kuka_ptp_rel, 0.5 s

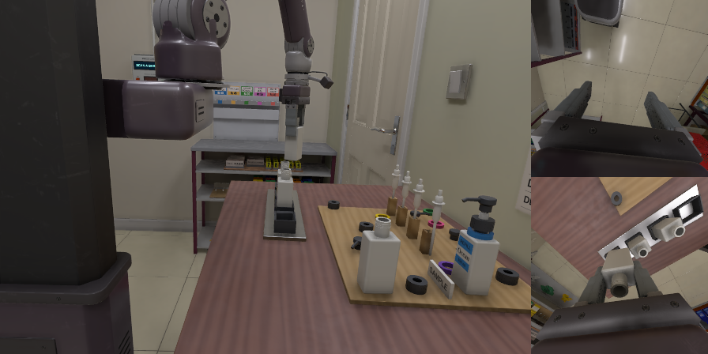R joints 35 37 1 114 -1 28 -99, 368 -407 207, -1 0 -100, -90 43 0, 48. L joints 9 26 6 107 0 40 -8, 442 246 273, 0 0 -100, 0 100 0, 94. Torso joints 841. Base. Camera -554 -312 310, 97 -2 -25, -1 -100 4

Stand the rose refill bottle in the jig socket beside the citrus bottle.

R: PTP_REL {A1 -4.52, A2 9.70, A3 2.92, A4 -6.49, A5 0.56, A6 -6.05, A7 -16.53}
R: GRIP(42.2)
L: PTP_REL {A1 0.09, A2 -0.17, A3 0.05, A4 0.21, A5 0.04, A6 -0.14, A7 -0.12}
